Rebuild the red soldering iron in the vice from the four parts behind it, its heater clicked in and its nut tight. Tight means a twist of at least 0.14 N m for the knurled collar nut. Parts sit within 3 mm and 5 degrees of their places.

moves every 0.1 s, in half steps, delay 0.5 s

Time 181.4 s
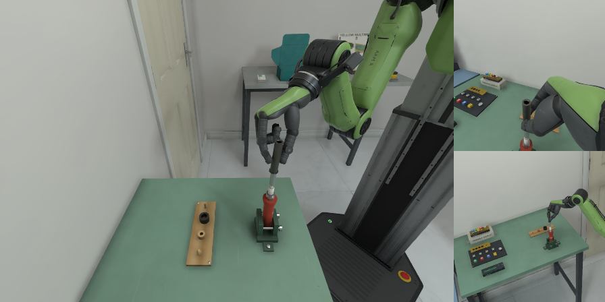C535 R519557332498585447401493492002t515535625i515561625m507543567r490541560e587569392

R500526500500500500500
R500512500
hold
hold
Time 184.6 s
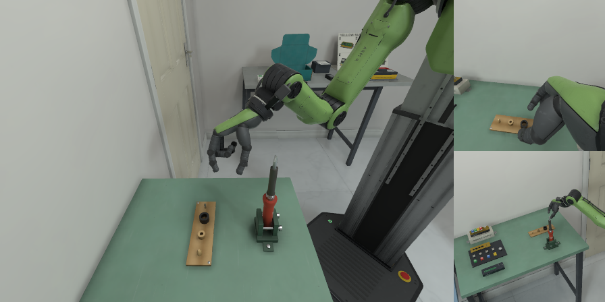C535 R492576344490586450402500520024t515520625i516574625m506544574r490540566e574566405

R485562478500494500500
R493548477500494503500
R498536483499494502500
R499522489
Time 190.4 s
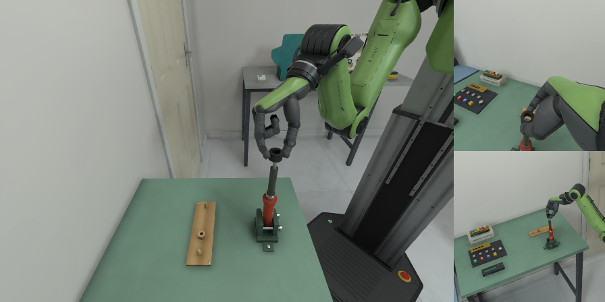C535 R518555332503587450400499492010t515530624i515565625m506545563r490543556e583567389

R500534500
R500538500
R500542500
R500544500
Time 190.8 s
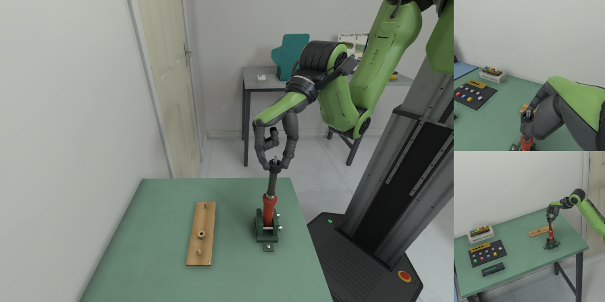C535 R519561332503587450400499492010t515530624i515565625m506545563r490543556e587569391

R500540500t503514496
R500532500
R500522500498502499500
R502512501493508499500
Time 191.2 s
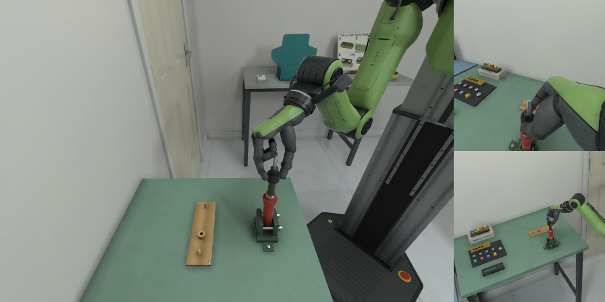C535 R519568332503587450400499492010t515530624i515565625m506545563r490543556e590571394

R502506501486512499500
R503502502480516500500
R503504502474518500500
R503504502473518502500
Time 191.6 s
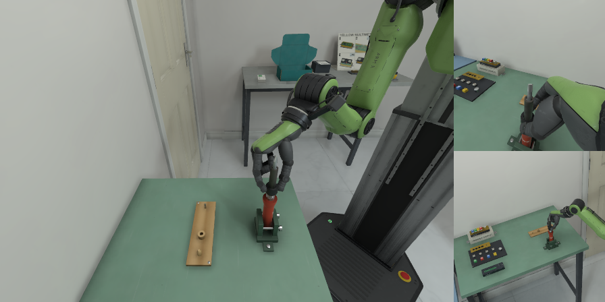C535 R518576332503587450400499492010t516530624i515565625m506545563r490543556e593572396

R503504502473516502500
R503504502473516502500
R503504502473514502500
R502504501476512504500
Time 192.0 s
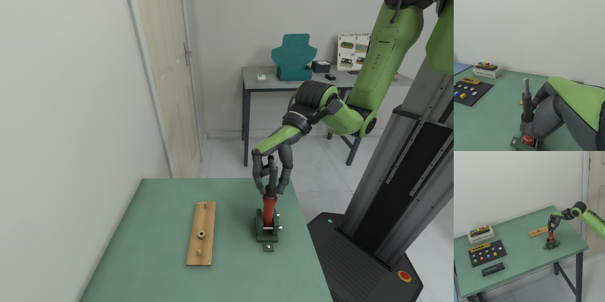C535 R519577332499580441400500502009t516531624i515566625m506545563r490543556e598573400

R502504501479510504500t502510497i501489497
R502504501486506502500t500503499i500496499
R500502500t500499500i500501500
Rt500498500i500502500
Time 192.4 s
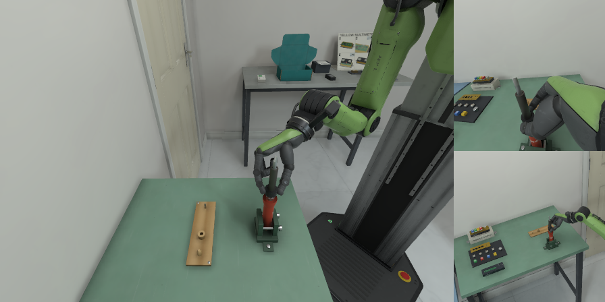C535 R519577332490567427401500514009t515531624i515566625m506545563r490543556e605574405

Rt500497500i500503500
Rt500497500i500503500
Rt500497500m500500501r500500501
Rt500497500i501500500m500499505r500498505
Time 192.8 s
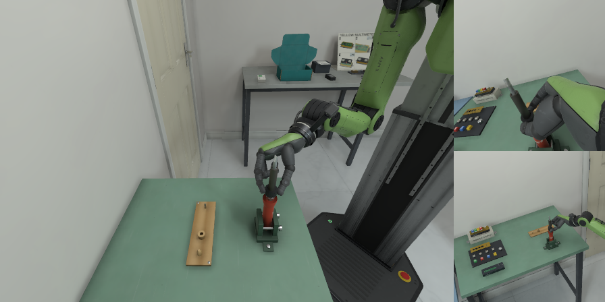C535 R519577332484557420402500519010t515530624i515567625m506545563r490543556e608575407

Rt500497500i500499500m500498507r500497506
Rm500499507r500498507
Rm500500506r500499505
Rm500500502r500500504
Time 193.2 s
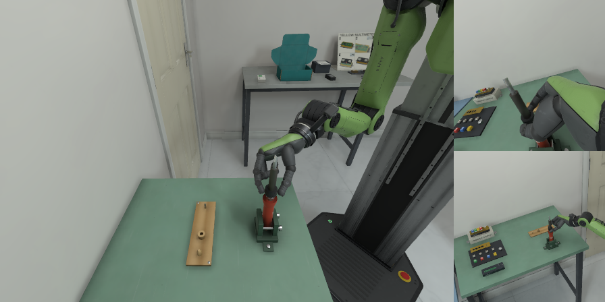C535 R519578332485558420402500519015t515528624i515570625m506545563r490543556e608575407

Rm500500502
R500500497m500500502
R497504488
R495508478499498502500
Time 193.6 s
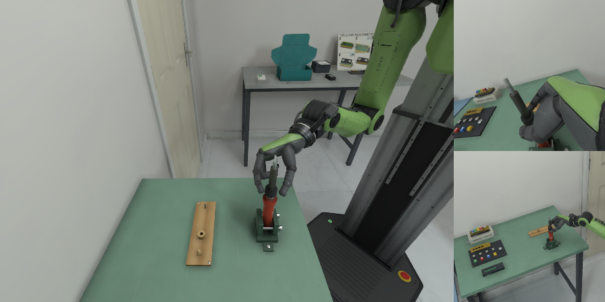C535 R519577332485558420402500519017t515524624i515570626m507543571r490540563e608575407

R509506476499496502500
R524502483500496500500
R524498501
R514500518502502501500
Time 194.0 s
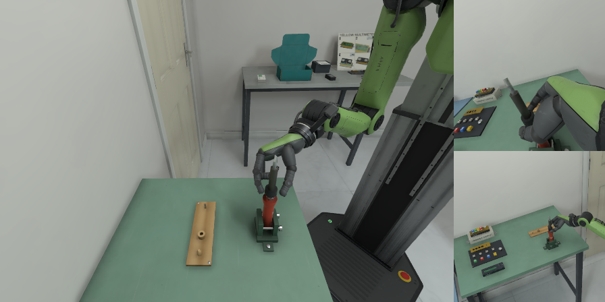C535 R519578331485557420402500519017t515524624i515570626m507543574r490540566e608575406

R509502530
R513500538500504500500i500493499
R516500541i500490498
R513500536501504498500i500486498
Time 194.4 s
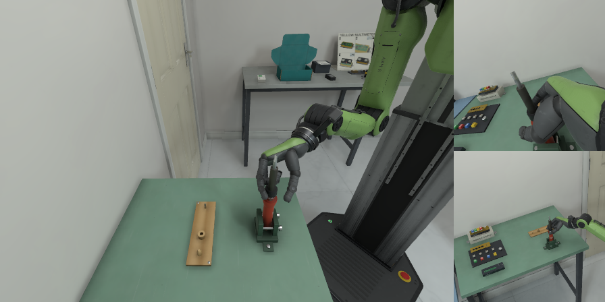C535 R521578329486557419401500517020t515524624i515574626m507544574r490540566e611574404

R490502520501504498500i501487498
R462500506500504500500i500496499
R452500496500504500500i500503500
R460500489i500504501
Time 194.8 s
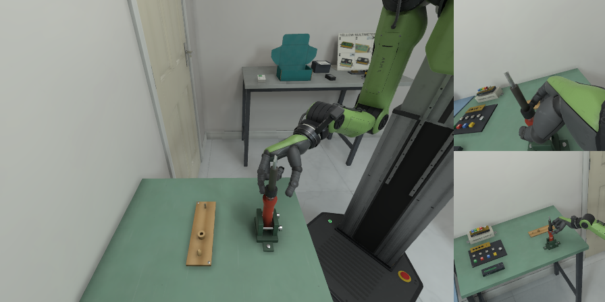C535 R523578335484557419402499519021t515524624i514577626m507544575r490540566e613575410

R479500478500500500500
R489500471499498502500i500502501
R486502466500496500500t503505500
R483502466t504507500
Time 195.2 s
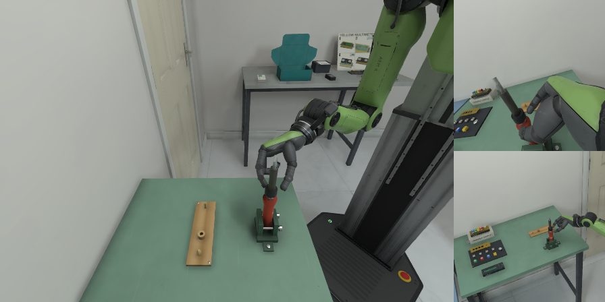C535 R518579337482558420402500521016t515524624i515566624m507543574r490540566e607575412

R488502473500498500500t503509500
R499500482499498502500t502509500
R513498493500498500500t502508499
R526500500500498500500t502507499
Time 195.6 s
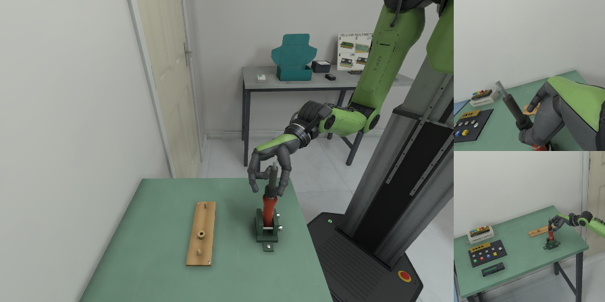C535 R515578331483557420402500520024t513518625i515570626m507543574r490540566e604574407

R537502498500496500500t501505499
R545502497t499500500m500496498
R538502504t498496500m500494497
R519500515502502501500
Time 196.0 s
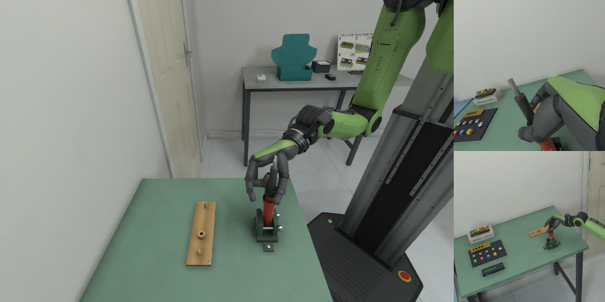C535 R514579328485557419402500518019t515523625i515570626m507544575r490540566e603574403

R508504529502504501500t499496500i500494499m499498499
R508504542500504500500i500490499m499500500
R515502545i500489498m500501501
R515500540501504498500i500486498
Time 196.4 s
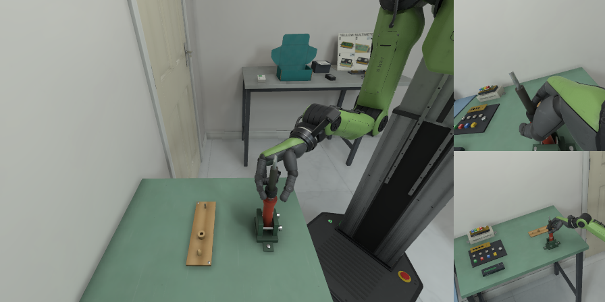C535 R522578329486557419401500517017t516527624i515575626m506544574r490540566e611574403

R490500523501504498500i501486498
R463500509500504500500i500495499
R452502496500504500500i500502500
R463502486i500505501
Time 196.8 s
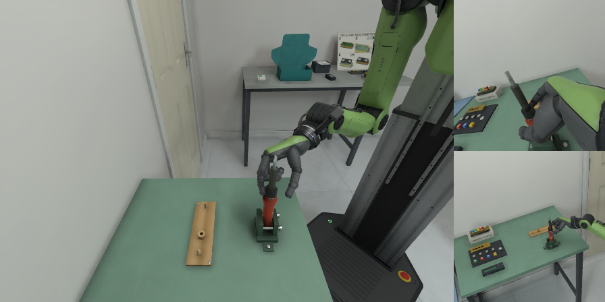C535 R523579334484557419402499519021t515524624i515577626m506543574r490540566e613575410

R480498477500500500500
R491498470500498500500t501503500
R486502466500498500500t503506500
R485502468500498500500t504507500
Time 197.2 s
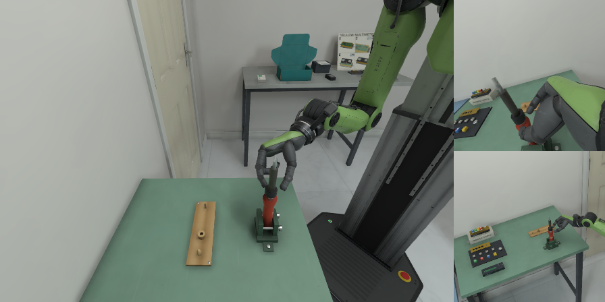C535 R518579337482557420402500522016t515524624i515566624m506543574r490540566e607575413

R490502474500496500500t504509499
R498500480t502509499
R513500493t502508499
R527500498500498500500
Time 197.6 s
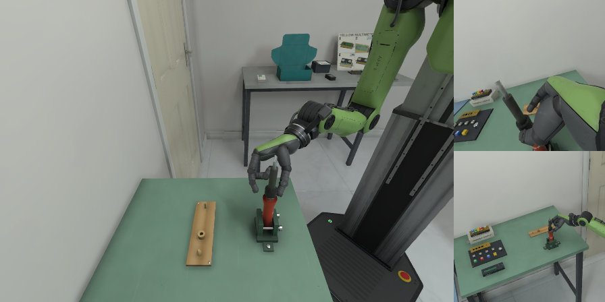C535 R515579331483557420402500520024t513518625i516569625m506543575r490540566e604574407

R537500498500496500500t501504500
R544502496t499500500
R538502504t498496500m500495497
R519500515502502501500m500496498
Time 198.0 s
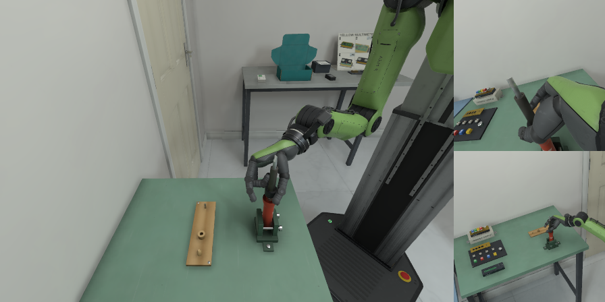C535 R515579328485557419402500518017t516525624i516570625m506545575r490540566e604574403

R508504529502504501500m500497499
R509504543500504500500i500490499m500499500
R515502545500504500500i499489499m500501501
R513500538500504500500i500486498
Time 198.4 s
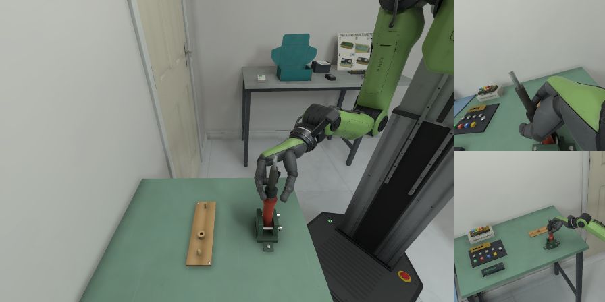C535 R521579329487557419401500517015t516528624i515572626m506546574r490540566e610574403

R490500523500504500500t500499501i501486498m500501501
R463500509500504500500i500495499
R454502497501504498500i500502500
R463502486i500505501
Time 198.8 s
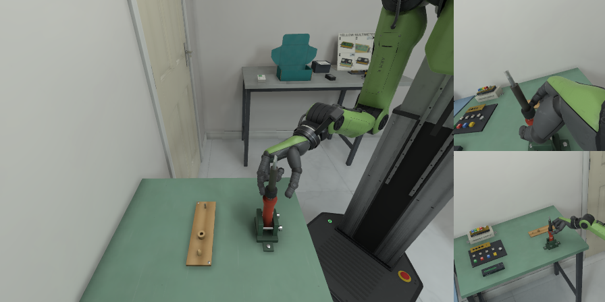C535 R523579335484557419402499519020t515525624i514577626m506543573r490540566e613575410

R479498475500500500500i500504501
R489498469500498500500
R488502467500496500500t503506499
R484502469t504508499
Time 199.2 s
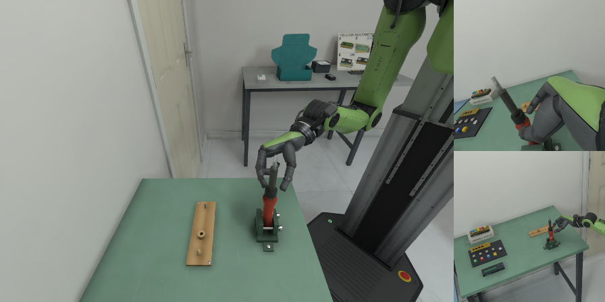C535 R518579337482557420402500522016t515523625i515566625m506543574r490540566e607575413

R490502474500498500500t503509499
R498498480499498502500t502509499
R515498491499498502500t502509499
R528500499500498500500
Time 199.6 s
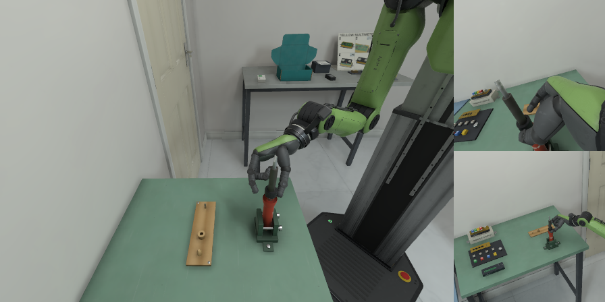C535 R516579332483558420402500520024t513518625i515569626m506544574r490540566e605575408

R538502500501496498500
R542502498t500501500m500496498
R536502503t499496501m500495497
R517500514500502503500t498495501m500497499
